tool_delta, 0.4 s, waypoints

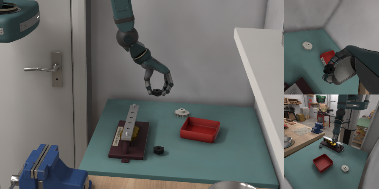R 73 619 1590, 0 100 0, 99 0 14, 30, tips 16 24 125, 21 68 125, 4 69 125. Camera 775, 1 37 93, 100 -3 0

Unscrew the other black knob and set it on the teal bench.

R488521584500500500485t500516496i500490498m500496499
